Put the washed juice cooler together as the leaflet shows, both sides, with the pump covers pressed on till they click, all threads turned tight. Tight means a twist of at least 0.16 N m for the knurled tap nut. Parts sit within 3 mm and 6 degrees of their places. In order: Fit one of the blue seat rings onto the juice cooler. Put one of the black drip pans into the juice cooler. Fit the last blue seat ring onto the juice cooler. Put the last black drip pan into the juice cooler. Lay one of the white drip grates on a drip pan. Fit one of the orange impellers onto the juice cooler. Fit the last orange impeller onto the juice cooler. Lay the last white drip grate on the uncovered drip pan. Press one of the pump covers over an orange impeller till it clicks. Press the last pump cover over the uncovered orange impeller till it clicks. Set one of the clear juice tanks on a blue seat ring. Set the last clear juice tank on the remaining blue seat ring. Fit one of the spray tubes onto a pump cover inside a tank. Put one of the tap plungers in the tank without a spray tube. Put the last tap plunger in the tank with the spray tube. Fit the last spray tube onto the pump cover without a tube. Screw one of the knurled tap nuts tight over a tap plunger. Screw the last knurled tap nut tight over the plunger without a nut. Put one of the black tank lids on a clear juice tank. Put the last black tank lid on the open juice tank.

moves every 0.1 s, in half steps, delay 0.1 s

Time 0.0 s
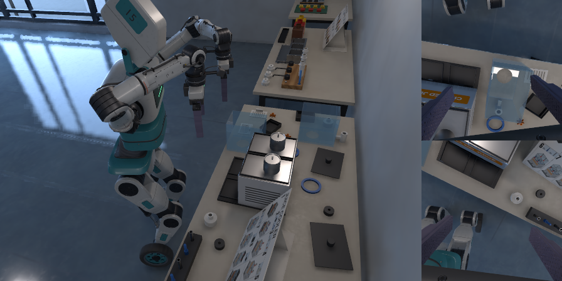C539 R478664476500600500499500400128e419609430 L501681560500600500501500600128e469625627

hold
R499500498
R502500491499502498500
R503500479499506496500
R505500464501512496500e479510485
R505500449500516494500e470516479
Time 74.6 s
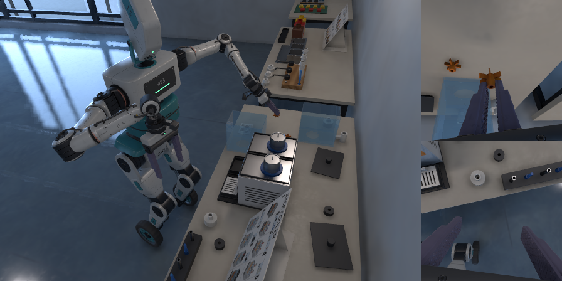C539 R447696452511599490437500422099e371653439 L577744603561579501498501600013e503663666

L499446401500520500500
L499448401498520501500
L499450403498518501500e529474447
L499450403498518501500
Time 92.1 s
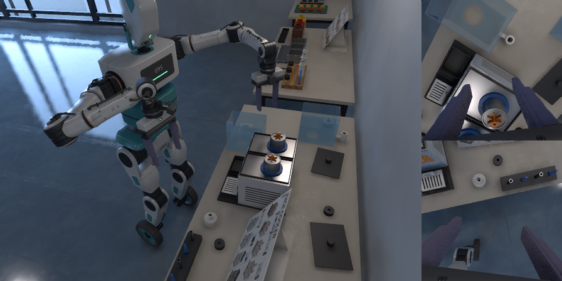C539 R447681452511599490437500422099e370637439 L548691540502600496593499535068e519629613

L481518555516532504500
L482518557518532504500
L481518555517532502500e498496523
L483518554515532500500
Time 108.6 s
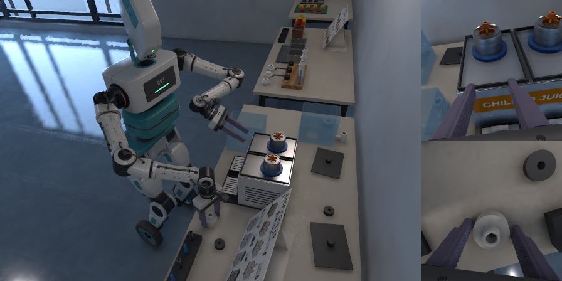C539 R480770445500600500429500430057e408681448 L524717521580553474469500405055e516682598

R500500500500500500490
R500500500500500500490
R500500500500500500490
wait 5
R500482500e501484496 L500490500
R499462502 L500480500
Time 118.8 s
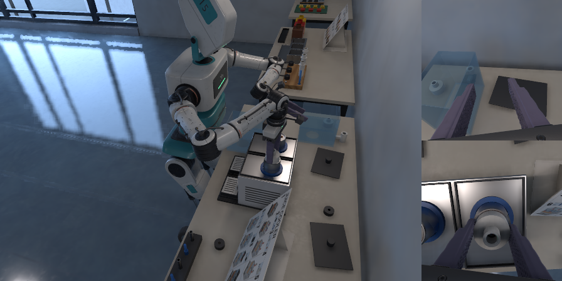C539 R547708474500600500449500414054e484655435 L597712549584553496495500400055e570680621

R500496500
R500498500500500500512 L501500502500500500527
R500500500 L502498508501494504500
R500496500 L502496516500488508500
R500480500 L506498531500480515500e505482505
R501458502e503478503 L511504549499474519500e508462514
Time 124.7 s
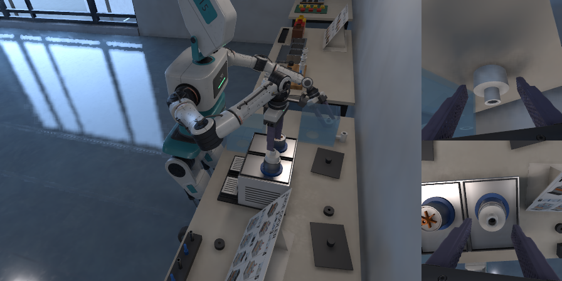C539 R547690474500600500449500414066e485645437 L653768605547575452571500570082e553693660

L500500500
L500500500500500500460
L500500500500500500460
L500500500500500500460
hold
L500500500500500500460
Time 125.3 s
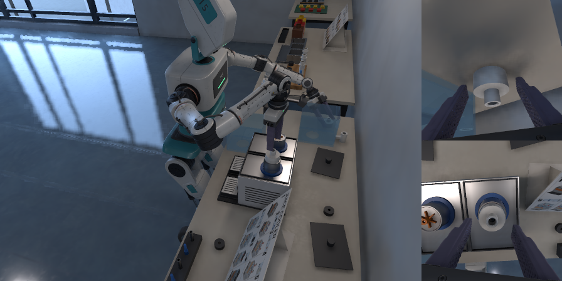C539 R547690474500600500449500414066e485645437 L653768605547574452571500570069e553694660

L500500500500500500460
L500500500500500500490
L500500500500500500490
L500500500500500500490
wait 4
L498482501
L495460503500502500500
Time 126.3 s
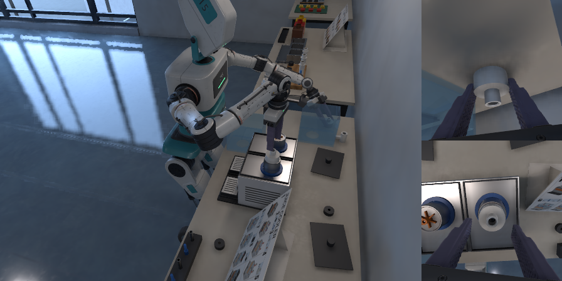C539 R547690474500600500449500414066e485645437 L653767605547575452571500570053e553694660

L486434510500506500500e491464537
L479416514498508501500e488452547
L474406519498508501500
L472402518500510500500
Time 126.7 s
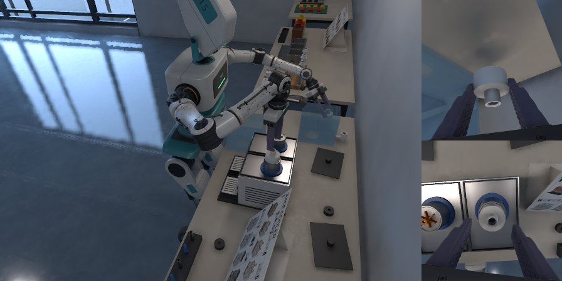C539 R547690474500600500449500414066e485645437 L649752608545574450574500567053e551686667

L468402513500510500500
L464402505498510501500
L456408489499510502500
L449414472501510502500
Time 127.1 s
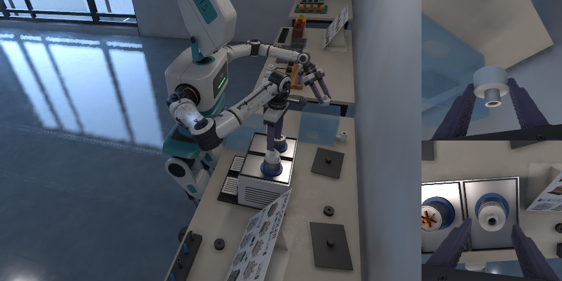C539 R547690474500600500449500414066e485645437 L642730610542574447578500562053e546677677

L446426452500510500500
L442440439500510500500
L439454427500510500500
L438464421498510501500e507488496
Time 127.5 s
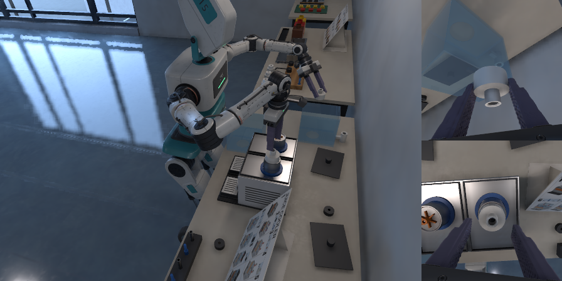C539 R547690474500600500449500414066e485645437 L629715599538574445582499557053e543672680

L437468419499510502500
L439470419498510501500
L437472419500510500500
L435472420500510500500
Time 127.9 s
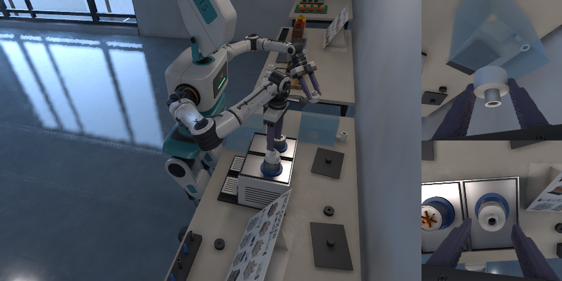C539 R547690474500600500449500414066e485645437 L615708581534574442586500551053e546670678

L431474421500510500500
L430476423498510501500
L430478425499510502500
L429480426501510502500e533494462
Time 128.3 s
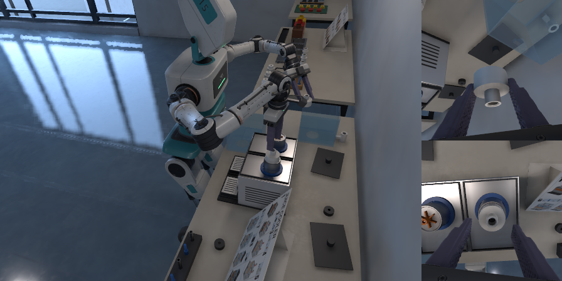C539 R547690474500600500449500414066e485645437 L600702564530574440590500545053e552671673

L428480424500510500500
L429482421500510500500
L433486419498510501500
L437488417498510501500
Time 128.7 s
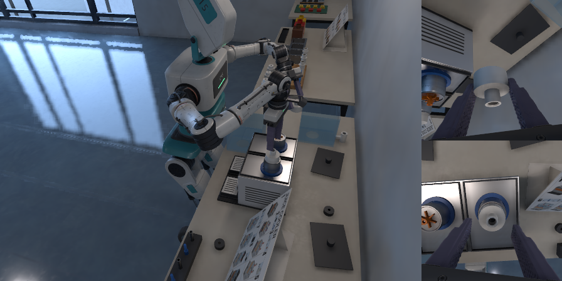C539 R547690474500600500449500414066e485645437 L585698546526574438592500538053e560670662

L438488415500510500500
L441488412500510500500
L443492412498508501500e527488408
L445492411498508501500
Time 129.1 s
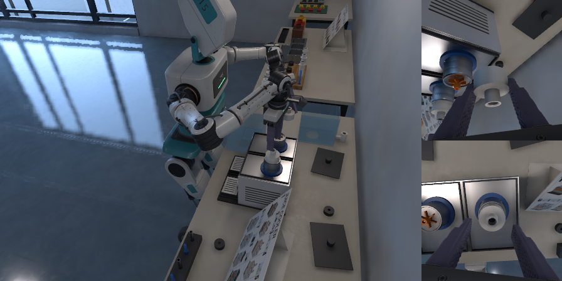C539 R547690474500600500449500414066e485645437 L571696527521574437595500531053e568670643

L448492414500510500500
L452496422500508500500
L467508447498506501500
L483516476
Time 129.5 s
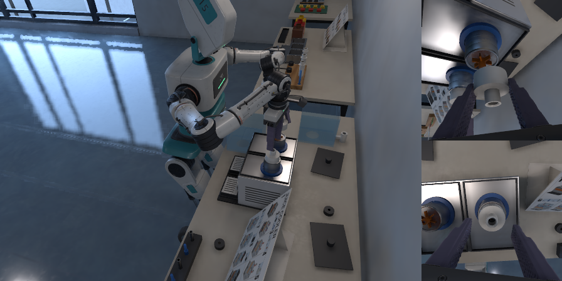C539 R547690474500600500449500414066e485645437 L560695509517575436597500525053e572667622

L496512493
hold
hold
hold
L498508501
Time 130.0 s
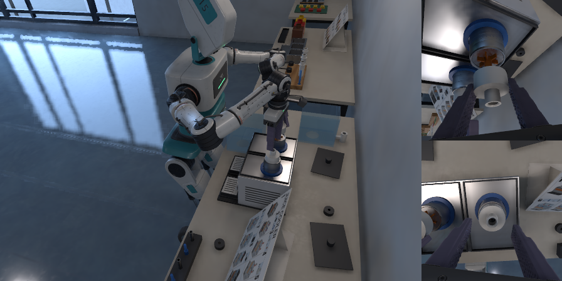C539 R547690474500600500449500414066e485645437 L559697507516574435597501525053e572669619

L498518501501500498500
L498520501
L500520500500500500500
L500522500
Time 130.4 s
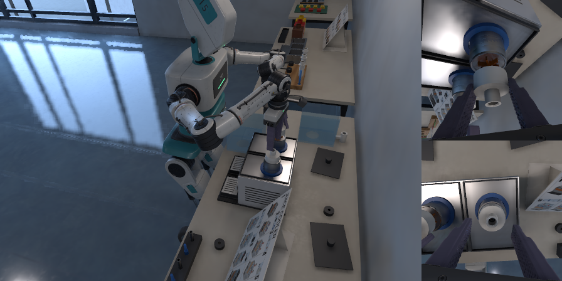C539 R547690474500600500449500414066e485645437 L559700507517574435597499525053e571670619

L500524500
L500522500
L500516500
L500514500
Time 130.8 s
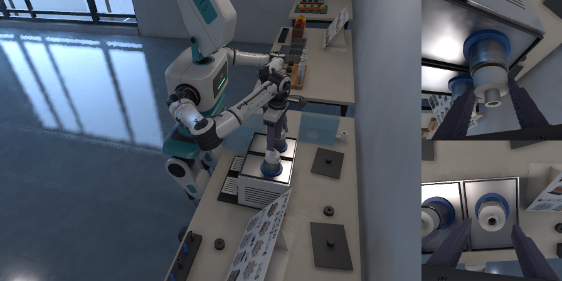C539 R547690474500600500449500414066e485645437 L559705507517574435597500525053e571673620

L501512498
L501516496
L503522495
hold
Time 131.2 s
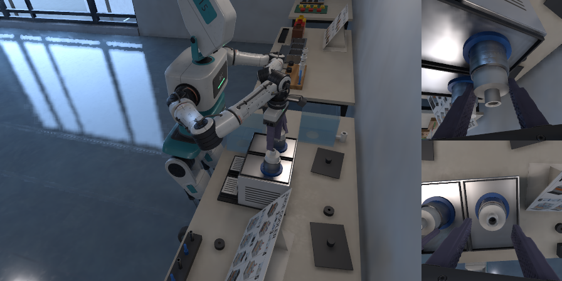C539 R546690475500600500449500414066e485645437 L559706507517574435597500525053e571674620

L503524495
hold
L502520493
L501514496
L501506498
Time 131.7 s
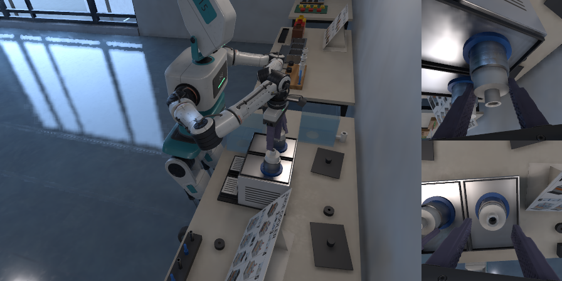C539 R546690475500600500449500414066e485645437 L559706507517574434597500525053e571675621

L500500500
L501496502
L501494502
hold
hold
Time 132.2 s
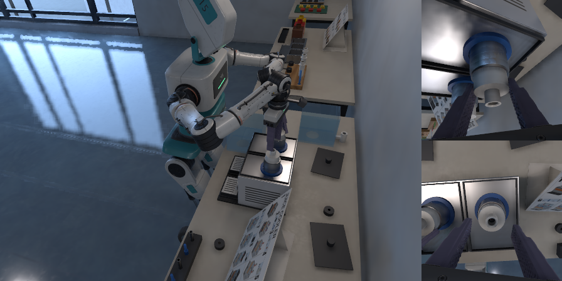C539 R547690474500600500449500414066e485646437 L559706507517574435597500525053e571674621

L501498502
R499498498 L501500502500500500513e501492502
R493486489499498496500
R488470476496494493500 L501496502
R480450462493488487500e454476490 L501478502
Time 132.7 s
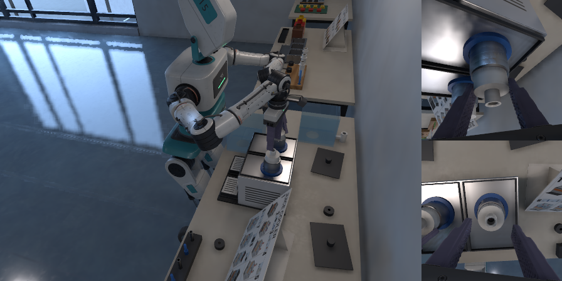C539 R546689473501600500450501414066e484645436 L559706507517574435597500525053e571673621

R473440453492486486500e443476488 L501452504502500499500
R475446459493490487500e454490490 L505430509506496500500
R484464469494492491500e469496494 L516426514509488504466
R494482485 L545454536514480507500
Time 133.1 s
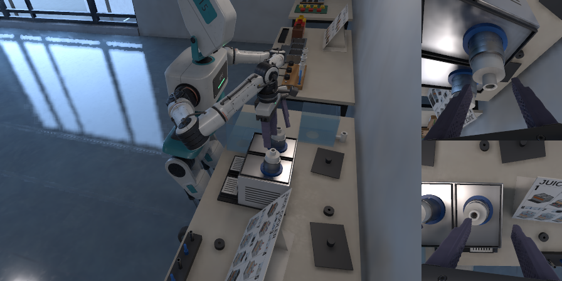C539 R541677465512599495457501410066e474641434 L559697508518575436597499526066e572667619

R497494497 L569488558519474507500
L580510568521470509500
L578522566521468509500
L575528565519470509500
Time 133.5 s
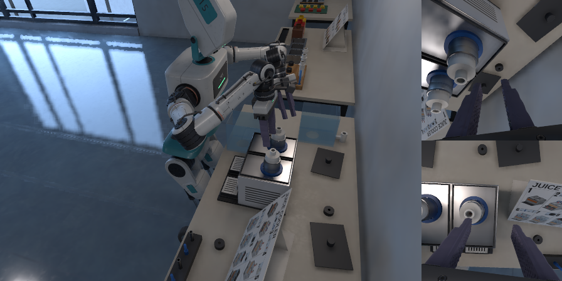C539 R540675463514599494459500409066e472641433 L573691519524584450590500543032e572660622

L576530567520470511500
L576530569518470514500
L573528565518470514500e499490511
L571528566516468514500
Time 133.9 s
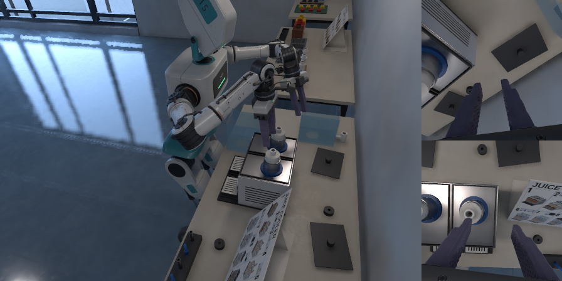C539 R540675463513599494459500409066e472641433 L589698534525592469578500563032e572660627

L571526566516468514500
L571526564515470517500
L570528562515470517500
L570532562513470517500
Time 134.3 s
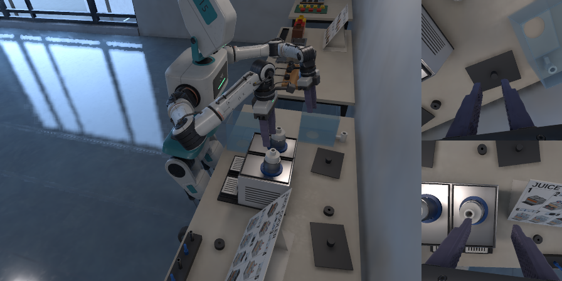C539 R540675463513599494459500409066e472641434 L605704549518597485560501580032e572659627

L568536561511470518500
L560546554510470516500
L547554545510472514500
L528552526507482511500
